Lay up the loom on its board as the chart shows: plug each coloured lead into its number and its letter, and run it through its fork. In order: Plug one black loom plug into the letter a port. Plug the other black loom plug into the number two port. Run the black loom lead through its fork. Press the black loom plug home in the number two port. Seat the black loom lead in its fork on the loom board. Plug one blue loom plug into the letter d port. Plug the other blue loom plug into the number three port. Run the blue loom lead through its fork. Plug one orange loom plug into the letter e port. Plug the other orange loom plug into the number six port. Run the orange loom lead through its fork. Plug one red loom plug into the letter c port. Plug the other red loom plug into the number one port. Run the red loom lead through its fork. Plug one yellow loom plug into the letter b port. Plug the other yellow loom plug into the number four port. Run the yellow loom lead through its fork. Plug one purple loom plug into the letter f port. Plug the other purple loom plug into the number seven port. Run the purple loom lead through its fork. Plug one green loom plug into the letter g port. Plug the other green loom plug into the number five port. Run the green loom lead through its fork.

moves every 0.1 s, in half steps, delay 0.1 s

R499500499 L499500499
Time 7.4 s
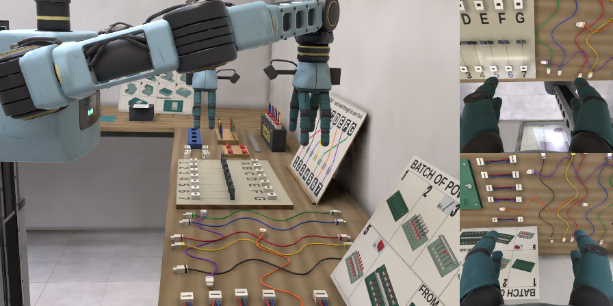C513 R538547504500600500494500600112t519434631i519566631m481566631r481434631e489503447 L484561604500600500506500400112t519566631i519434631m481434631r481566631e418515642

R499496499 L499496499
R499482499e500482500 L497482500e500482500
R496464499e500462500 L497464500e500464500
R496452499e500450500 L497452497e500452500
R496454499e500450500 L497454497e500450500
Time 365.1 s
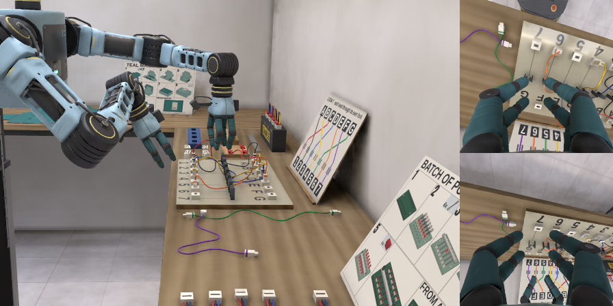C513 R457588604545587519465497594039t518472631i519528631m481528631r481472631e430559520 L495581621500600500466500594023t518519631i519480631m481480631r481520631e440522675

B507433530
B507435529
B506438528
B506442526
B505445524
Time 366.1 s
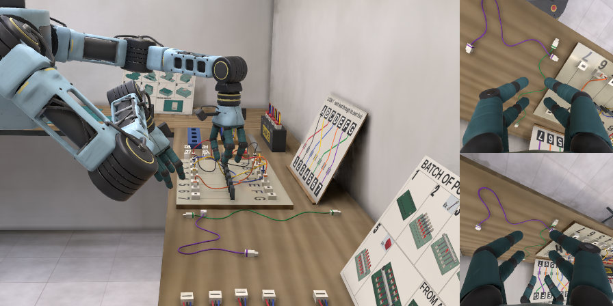C513 R466588561541587528447497585039t518472631i519528631m481528631r481472631e456559473 L500581585500600500449500586023t518519631i519480631m481480631r481520631e436522627

B502477510
B502483507
B501490505
hold
hold
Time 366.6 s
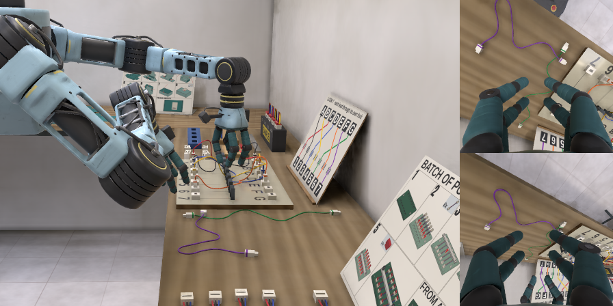C513 R469588553539587530444497583039t518472631i519528631m481528631r481472631e462559465 L502581578500600500446500584023t518519631i519480631m481480631r481520631e436522618

hold
hold
hold
R504502496493490496500t500504500i500495500m500495500r500504500 L497500503
R510504493484476490500 L493498510
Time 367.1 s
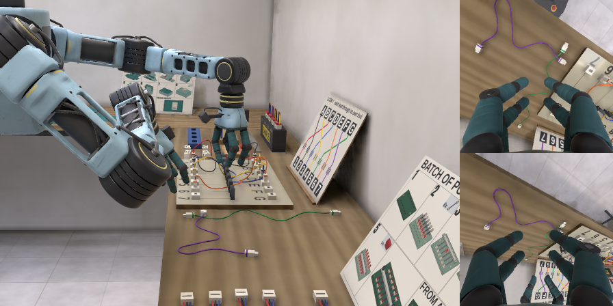C513 R469588554539587529444497583039t518472631i519528631m481528631r481472631e462559465 L502581579500600500446500584023t518519631i519480631m481480631r481520631e436522618

R522508485471458481500t500504500m500495500r500504500 L489494517
R531510479460442475500t500504500i500495500m500495500r500504500 L488492524
R535510475451430473500t500504500m500496500r500504500 L487490529
R536510474448426473500t500501500m500497499 L485490530
R539510474447426474500t500508498i500487496m500487496r500513496 L485488530
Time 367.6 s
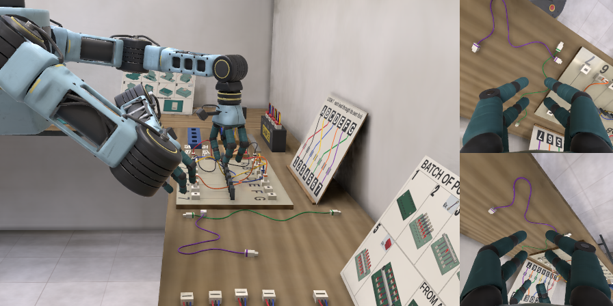C513 R474590550543587524422523558026t518479631i519521631m481521631r481478631e467553464 L500579583501600500446500584023t518519631i519480631m481480631r481520631e434521621

R539510474446426476500t500502500i500496499m500495499r500504499 L485488530
R539512474443426479500t500507498i500489496m500489496r500511496 L485490530
R539512474442426480500t500497501i500506502m500506502r500495502 L485490530
R539510474442426483500 L484490529
R539510474440426484500 L484490529
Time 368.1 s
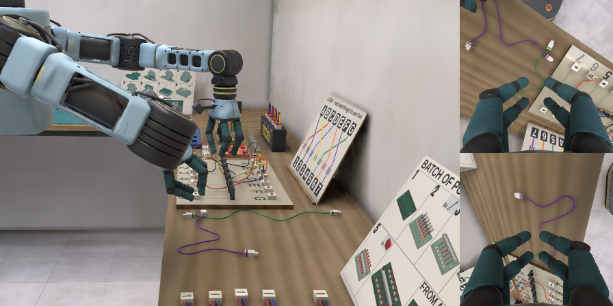C513 R483592545549586513414550493011t518484629i519512629m481512628r481487628e474541463 L497577590501600500446501584023t518519631i519480631m481480631r481520631e430520627

R539510474439426486500 L484490532
R539510474439426489500 L485490530
R539510474438428490500 L485488530
R539512474439428492500 L485488530
R538512475438430493500 L485490530
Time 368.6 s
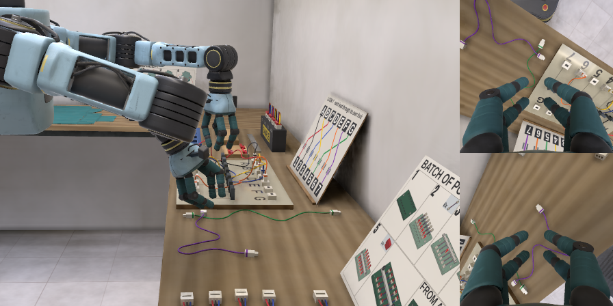C513 R492594539553585502442539428023t518480631i519519631m481519631r481481631e478531464 L494574596501600500446501584023t518519631i519480631m481480631r481520631e425520631

R535518475439434494500 L485490527
R526534481446448487500 L488492522
R517554485459462480500 L490494516
R507558493475478477500 L493498510
R498554496488490478500
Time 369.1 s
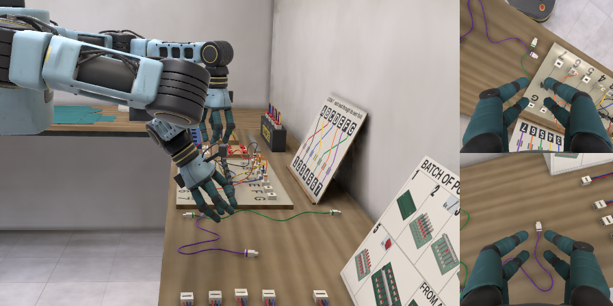C513 R499600534561579492483504401023t518480631i519520631m481519631r481481631e479526469 L492572602501600500446501584023t518519631i519480631m481480631r481520631e422519634

R496534499
R494518500500500492500
hold
R497502500501500499500
hold
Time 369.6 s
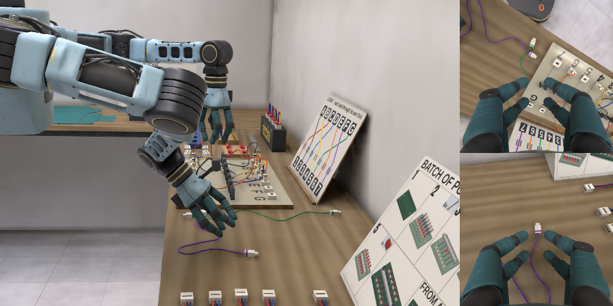C513 R500607534570571491488500401023t518480631i519520631m481519631r481481631e477530474 L491572603500600500446500584023t518519631i519480631m481480631r481520631e421519635

R501502499
R510508496500500492500
R524516492498498482500
R541526489496496466500
R555534486496496455500
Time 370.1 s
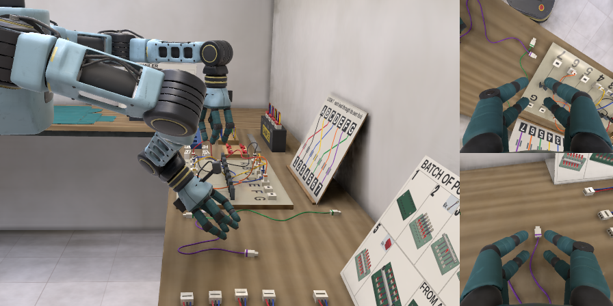C513 R503608533574566491488500401023t518480631i519520631m481519631r481481631e477531474 L491572603500600500446500584023t518519631i519480631m481480631r481520631e421519634

R552540486495494456500
R542542491498496465500
R525538494498496479500
R513530495e486530506
R503518497
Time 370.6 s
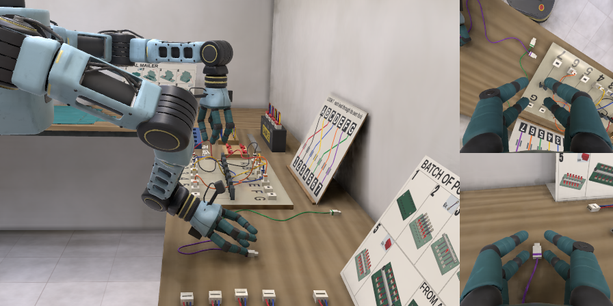C513 R513616531589545492491500400023t518480631i519520631m481519631r481481631e473539480 L491572603500600500446500584023t518519631i519480631m481480631r481520631e421519634

hold
hold
hold
Rt500504500i500495500m500495500r500504500
hold
Rt500504500i500495500r500504500
